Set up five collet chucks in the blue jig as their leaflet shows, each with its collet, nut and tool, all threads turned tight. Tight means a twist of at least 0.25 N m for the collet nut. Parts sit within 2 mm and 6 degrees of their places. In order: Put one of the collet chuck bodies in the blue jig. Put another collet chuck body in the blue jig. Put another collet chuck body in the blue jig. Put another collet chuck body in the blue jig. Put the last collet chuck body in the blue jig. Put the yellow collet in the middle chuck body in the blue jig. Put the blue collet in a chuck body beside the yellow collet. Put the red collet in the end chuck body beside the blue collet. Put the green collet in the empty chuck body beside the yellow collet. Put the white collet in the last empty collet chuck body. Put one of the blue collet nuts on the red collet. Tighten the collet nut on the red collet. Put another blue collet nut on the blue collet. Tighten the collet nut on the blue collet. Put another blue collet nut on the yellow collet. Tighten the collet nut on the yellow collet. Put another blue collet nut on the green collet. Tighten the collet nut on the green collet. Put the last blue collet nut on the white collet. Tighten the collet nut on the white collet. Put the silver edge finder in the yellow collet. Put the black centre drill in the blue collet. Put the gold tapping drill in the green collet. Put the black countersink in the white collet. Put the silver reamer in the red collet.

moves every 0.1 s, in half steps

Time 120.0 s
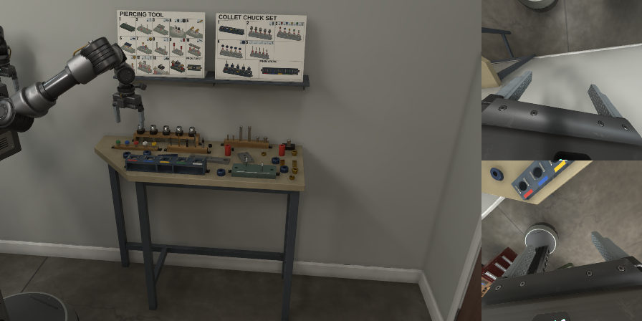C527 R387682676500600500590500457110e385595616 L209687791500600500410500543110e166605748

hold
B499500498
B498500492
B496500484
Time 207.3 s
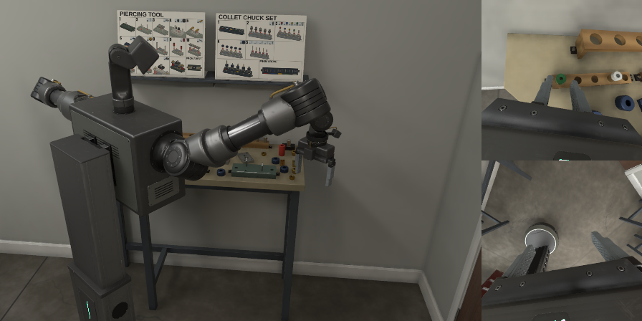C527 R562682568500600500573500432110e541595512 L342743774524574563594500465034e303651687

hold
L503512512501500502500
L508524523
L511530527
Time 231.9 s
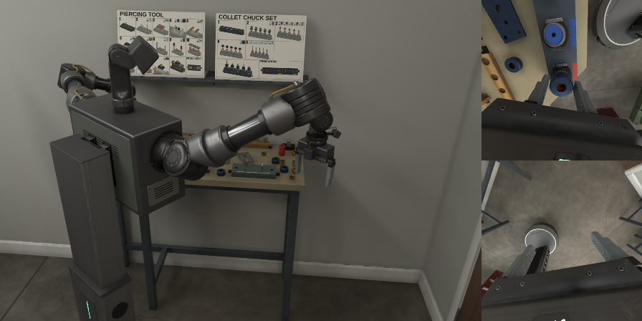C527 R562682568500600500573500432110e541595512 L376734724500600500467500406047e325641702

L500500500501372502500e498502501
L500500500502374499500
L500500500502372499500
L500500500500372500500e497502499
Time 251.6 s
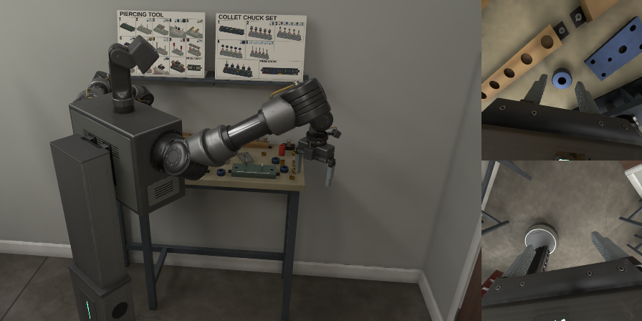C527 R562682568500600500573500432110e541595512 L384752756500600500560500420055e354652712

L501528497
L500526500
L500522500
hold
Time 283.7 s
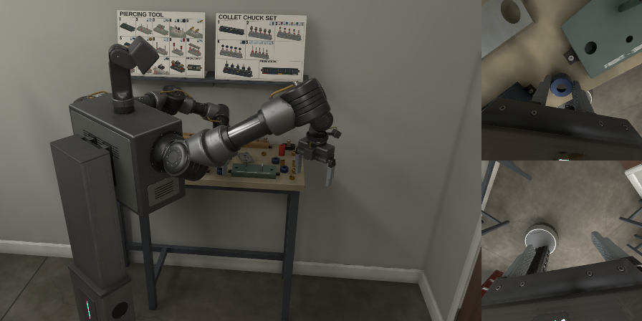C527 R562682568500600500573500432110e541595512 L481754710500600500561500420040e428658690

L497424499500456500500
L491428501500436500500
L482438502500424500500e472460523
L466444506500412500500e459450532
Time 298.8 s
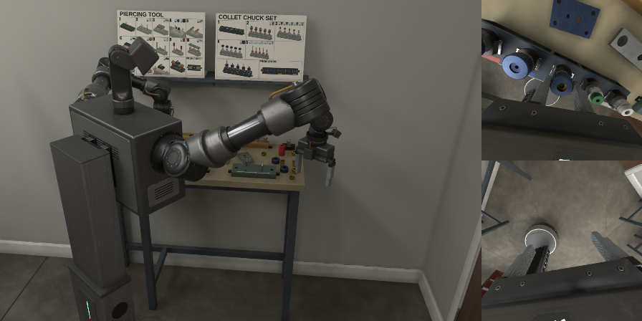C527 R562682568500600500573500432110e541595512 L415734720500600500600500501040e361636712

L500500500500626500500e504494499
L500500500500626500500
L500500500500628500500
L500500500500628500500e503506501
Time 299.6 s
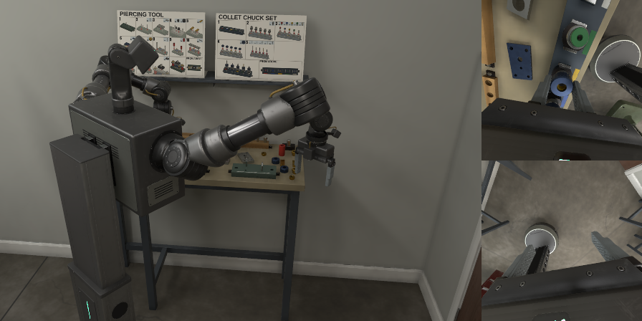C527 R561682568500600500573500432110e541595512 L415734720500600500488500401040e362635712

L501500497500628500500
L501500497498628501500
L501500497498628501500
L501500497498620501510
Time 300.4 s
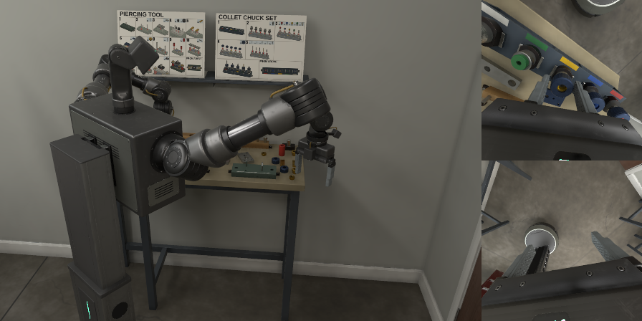C527 R562682568500600500573500432110e541595512 L415734720500600500405500469047e363634712

L498500501500378500500e498510501
L498500501500374500500
L500500500500374500500
L499500498500374500500
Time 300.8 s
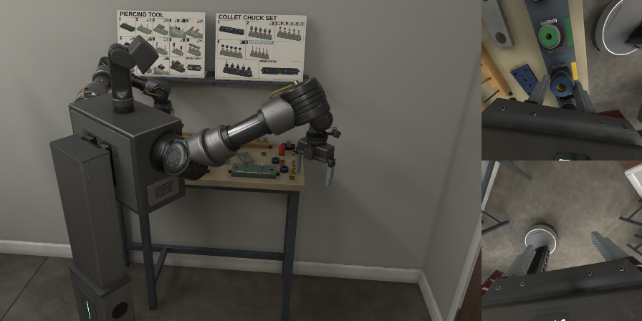C527 R562682568500600500573500432110e541595512 L415734720500600500458500409047e362637712

L500500500500372500500
L500500500500372500500e496510501
L500500500502374499500
L500500500502374499500
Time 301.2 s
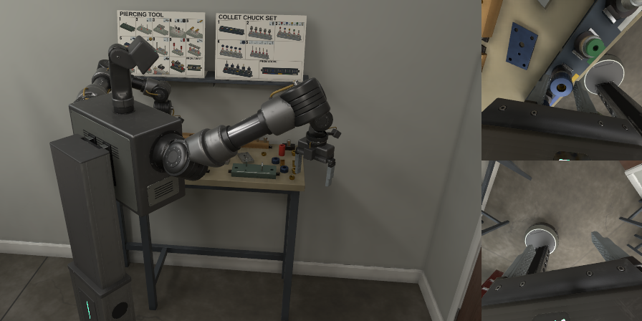C527 R562682568500600500573500432110e541595512 L415734720500600500542500409047e360639712

L499500498500376500500
L500500500500374500500e500508500
L500500500500374500500
L500500500500374500500
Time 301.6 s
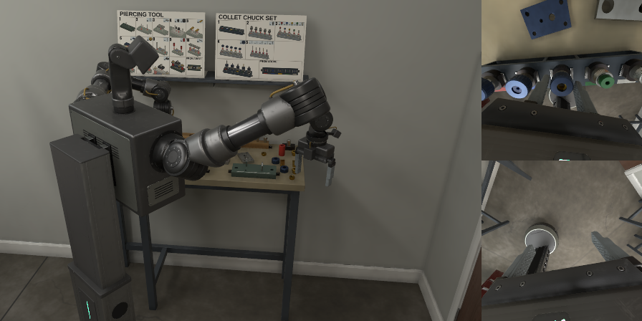C527 R562682568500600500573500432110e541595512 L415734720500600500596500471047e359642713

L500500500500374500500e500496500
L500500500500374500500
L500498500500374500500
L499498498500374500500e500498500
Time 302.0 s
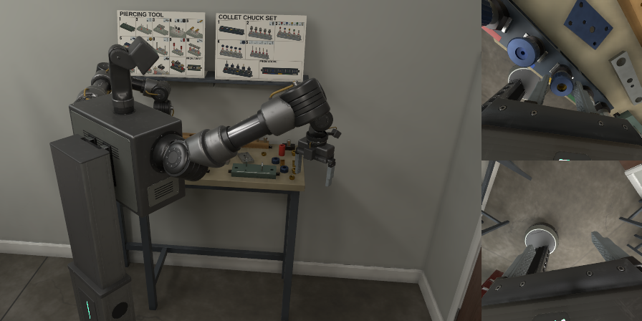C527 R562682568500600500573500432110e541595512 L415734720500600500585500553047e359642713

L500500500500374500500e504492499
L500500500500374500500
L500500500500374500500
L500498500500374500500e504496499
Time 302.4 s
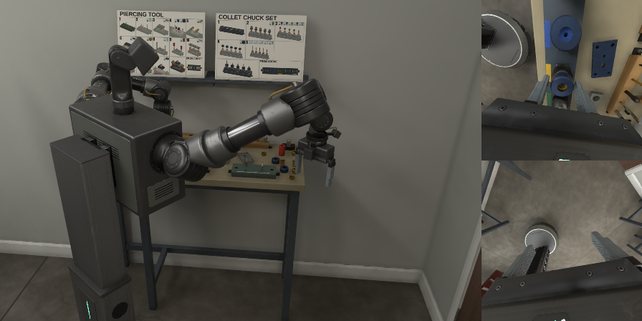C527 R562682568500600500573500432110e541595512 L415734720500600500516500599047e359643713

L500500500500374500500e503490501
L500500500500380500460
L499502498500420500460
L500500500500462500460
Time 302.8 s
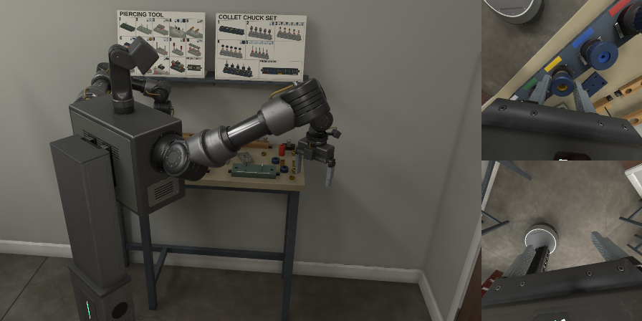C527 R562682568500600500573500432110e541595512 L415734720500600500445499583041e359642713

L499500498500492500460
hold
hold
hold
hold
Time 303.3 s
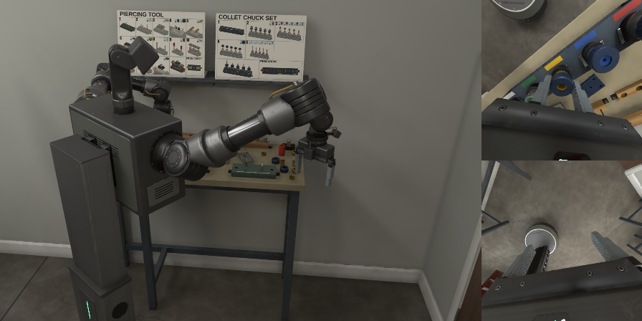C527 R562682568500600500573500432110e541595512 L415734720500600500442499581040e359642713

L499500498500546500500e504490499
L499500498498592501500
L501500497498618501500
L499500498500622500500
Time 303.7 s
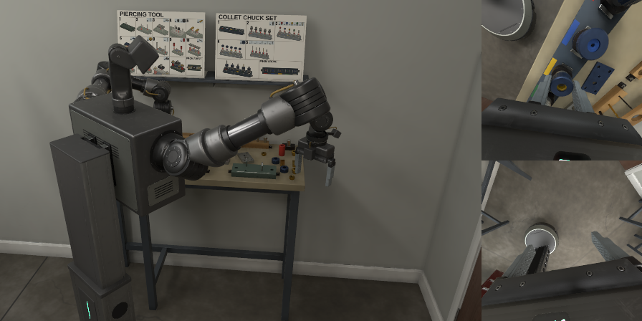C527 R562682568500600500573500432110e541595512 L415734720500600500485500599040e360641713

L499500498500624500500e504484499
L499500498500622500500
L499500498500622500500
L499500498498622501500
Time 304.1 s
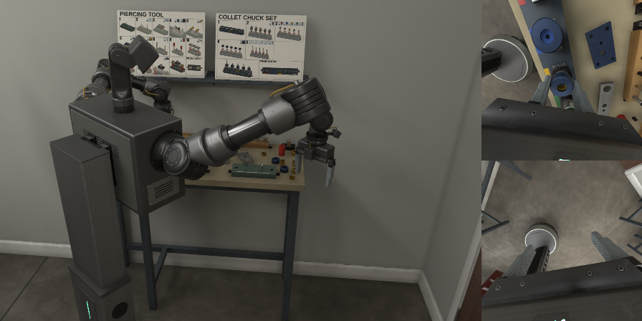C527 R562682568500600500573500432110e541595512 L415734720500600500562500578040e361638712

L499500498498624501500e509486499
L499500498500624500500
L499500498500622500500
L499500498500622500500
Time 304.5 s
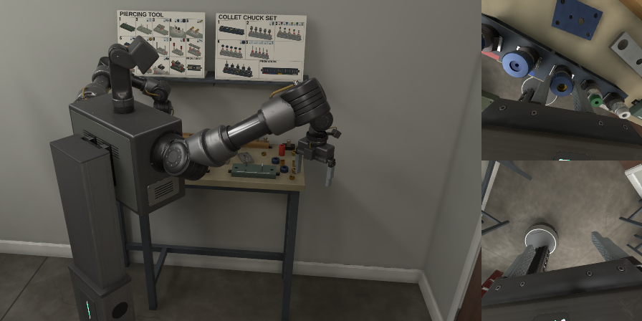C527 R562682568500600500573500432110e541595512 L415735720500600500600500507040e361636712

L499500498500622500500
L499500498500620500500
L501500497500622500500e500504500
L499500498500622500500
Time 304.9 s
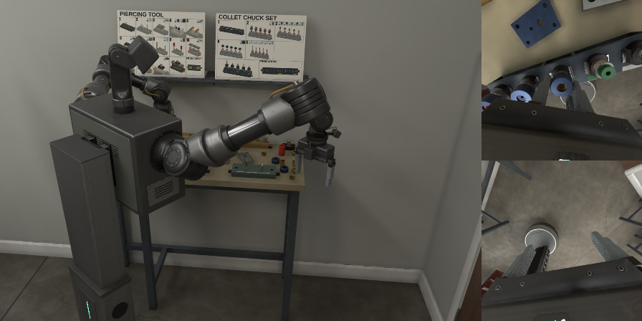C527 R562682568500600500573500432110e541595512 L415735720500600500574500432040e362635712

L499500498498624501500
L499500498498622501500
L501500497500622500500e498508501
L501500497500620500500
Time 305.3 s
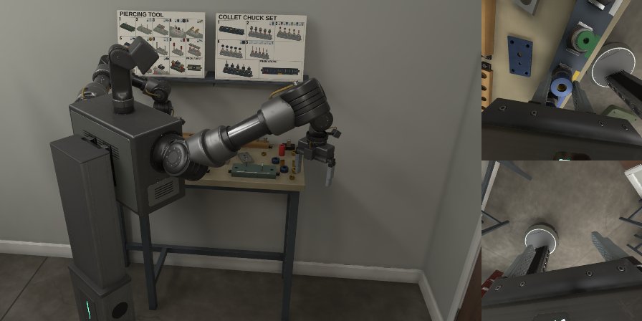C527 R562682568500600500573500432110e541595512 L415735720500600500500500400040e362635712

L499500498500620500500
L499500498498618501500e500498500
L501500497498596501500e498510501
L501500497498566501500
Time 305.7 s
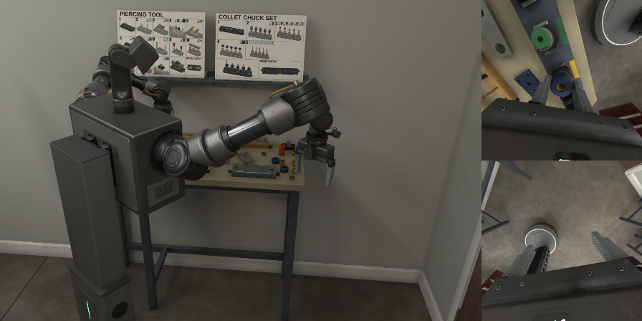C527 R562682568500600500573500432110e541595512 L415735720500600500431500427040e362636712

L499500498500536500500
hold
L499500498500506500500
hold
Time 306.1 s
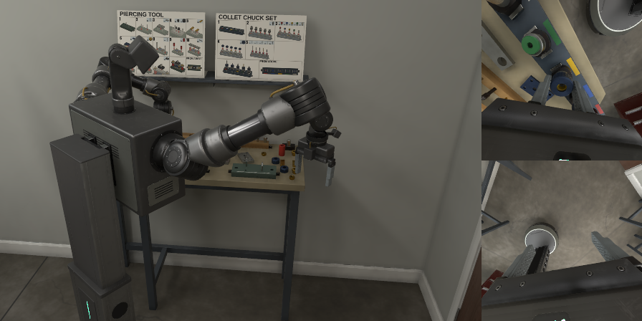C527 R562682568500600500573500432110e541595512 L415735720500600500421500438040e361636712

hold
L501500497498502501512
hold
hold
hold
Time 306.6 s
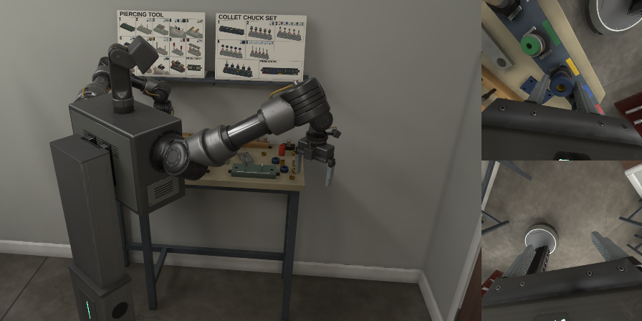C527 R562682568500600500573500432110e541595512 L415735720500600500421500439052e362636712

hold
hold
hold
hold
L500482500502498499500
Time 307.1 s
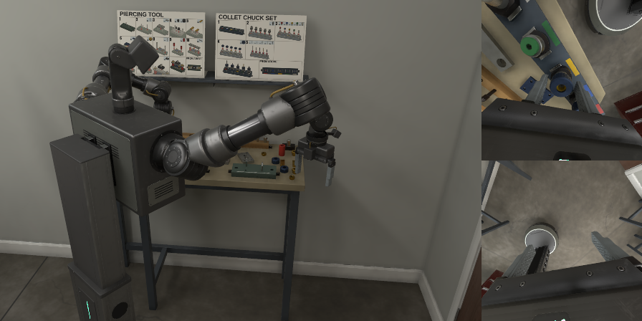C527 R562682568500600500573500432110e541595512 L415735720499600500420499439052e362636712

L500466500502494499500
L500456500501474497500
L500460500499450498500
L498464501500426500500
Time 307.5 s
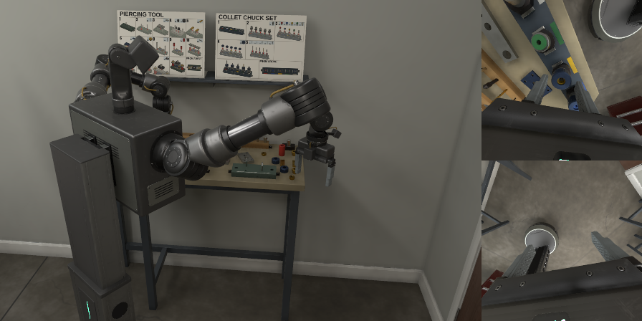C527 R562682568500600500573500432110e541595512 L415728720501600500431501427052e359633712

L500466500500408500500
L500468500500400500500
L500468500498400501500e498482497
L500472500498412501500e499472496
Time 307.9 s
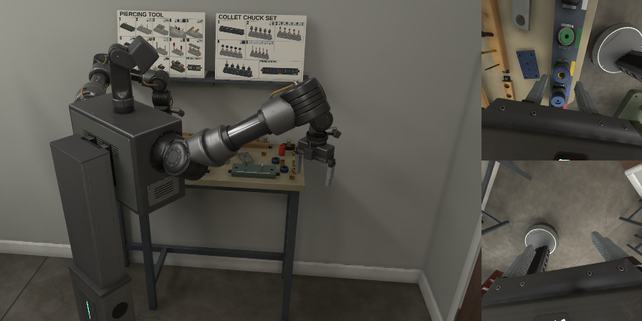C527 R562682568500600500573500432110e541595512 L415721720500600500488500401052e358632711

L500478500500428500500e499474496
L499484498500448500500e501486497
L500490500500468500500
L500496500500484500500
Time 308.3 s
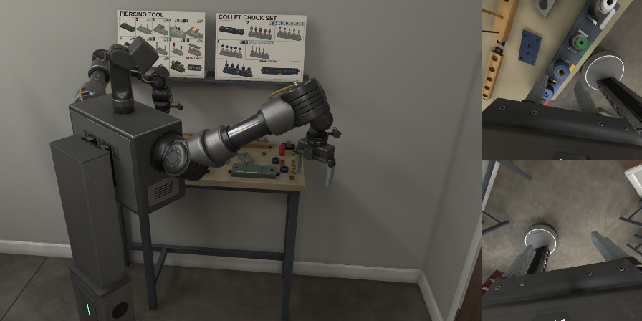C527 R562682568500600500573500432110e541595512 L415718720500600500527500404052e358628711

hold
hold
hold
hold
B500500494
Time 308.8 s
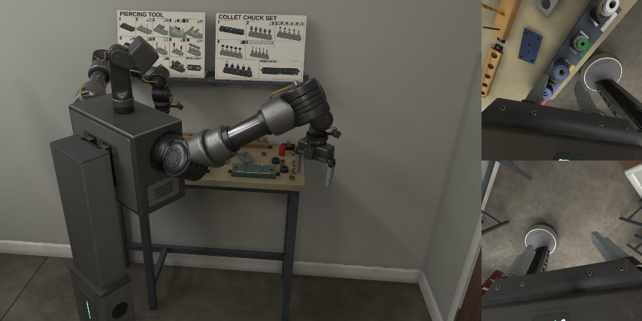C527 R562682568500600500573500432110e541595512 L415718720500600500529500404052e358628711

B500500484
B500500472
R502500496 L503498498 B500500461
R503502493 B500500451
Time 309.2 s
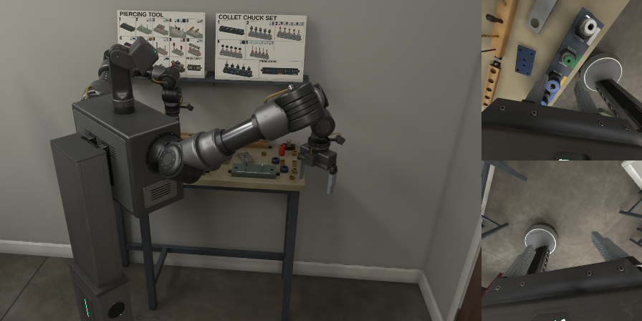C527 R561682557500600500568500427110e537595502 L426718719501600500522500402052e369628714

L505498497 B500500442
R499500496 B500500434
B500500428
B500500424
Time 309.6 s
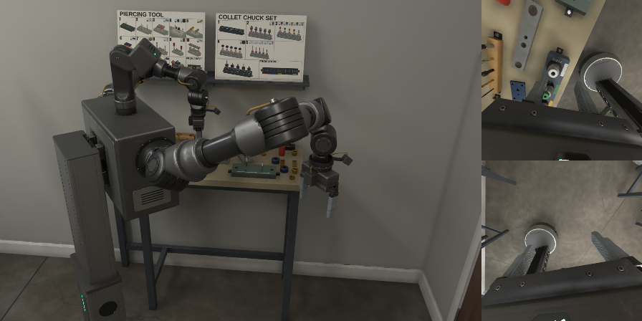C527 R558682527500600500553500415110e523595478 L456718712500600500503500400052e399628717

R499500498 B500500421
B500500420
B500500421
L500500500 B500500421
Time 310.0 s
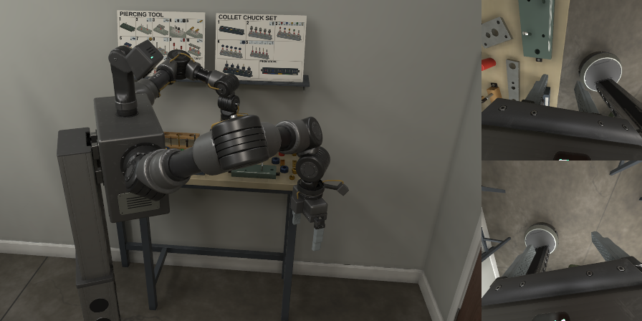C527 R546682491500600500532500405110e500595452 L490718695500600500480500402052e435628714

B500500426
B500500431
B500500439
B500500448
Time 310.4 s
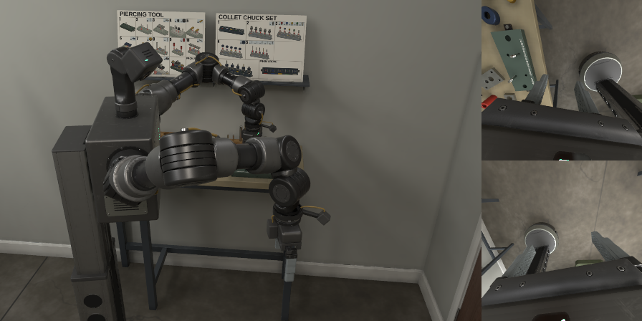C527 R527682461500600500510500400110e476595434 L517718672500600500459500409052e466628704

R499498503 L498500504 B500500456
R501498504 B500500467
B500500479
B500500490
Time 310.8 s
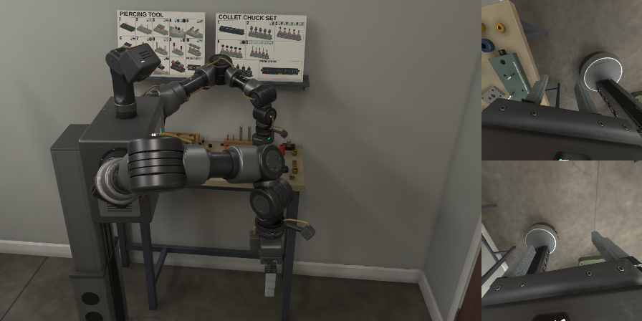C527 R517682451500600500501500400110e463595428 L526718662500600500451500413052e480628697

R502500503 L498500504 B504500497
R502500503 B512500501
B522500501
B531500500
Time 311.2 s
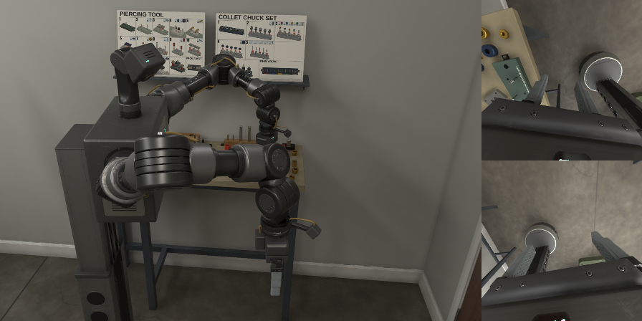C527 R523682452500600500501500400110e467595428 L532717663501600500451500413052e485628697

B540500500
B548500500
B555500500
B561500500
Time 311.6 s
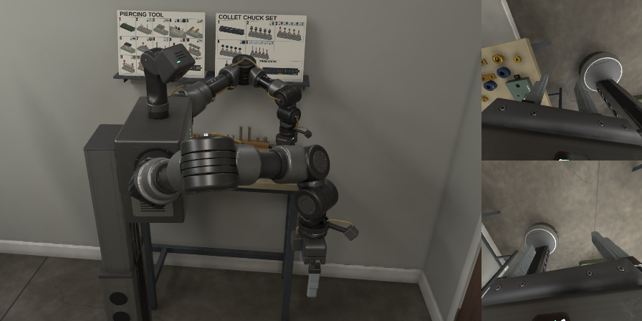C527 R545682452500600500501500400110e487595428 L553717663501600500451500413052e505628697

B565500500
B568500500
B571500500
B571500500
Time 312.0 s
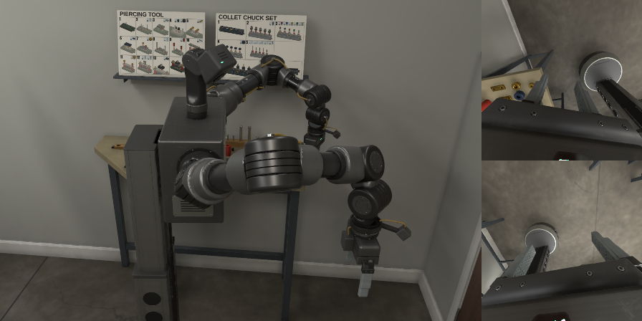C527 R574682452500600500501500400110e515595428 L583717663501600500451500413052e533628698

B569500500
B566500500
B563500500
B556500499
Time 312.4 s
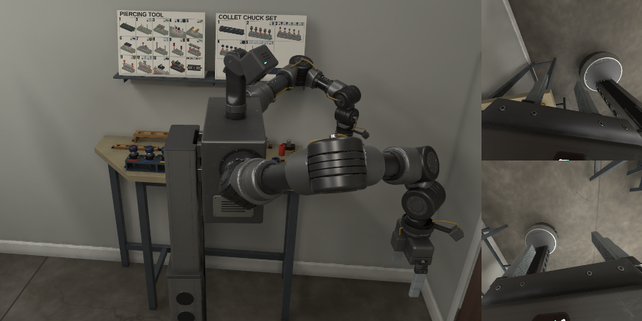C527 R602682452500600500501500400110e544595428 L611718663500600500451500413052e562628698

B550500499
B542500500
B534500500
B524500500
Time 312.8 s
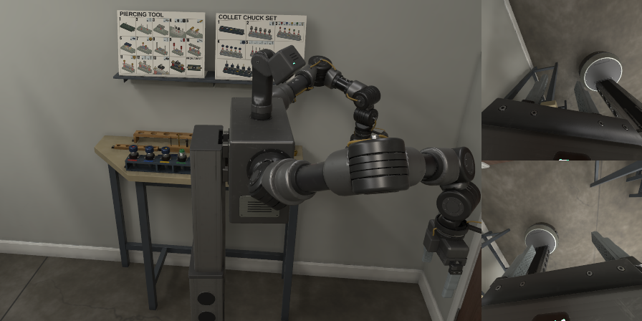C527 R619683452500600500501500400110e562595429 L628718663500600500451500413052e580628698

B515500500
B506500501
B502500505
B502500512
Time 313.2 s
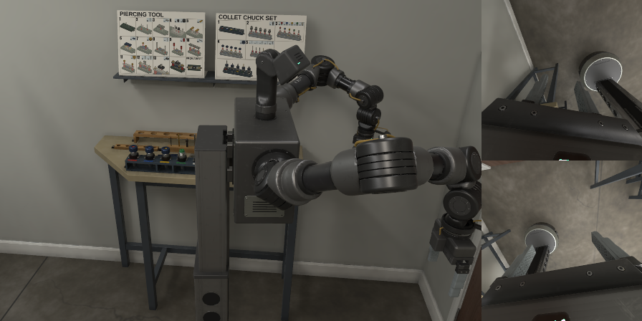C527 R622682453500600500502500400110e567595429 L629717664500600500451500413052e584628698

B504500520
B506500527
L503504505 B508500534
R505500504 B510500541
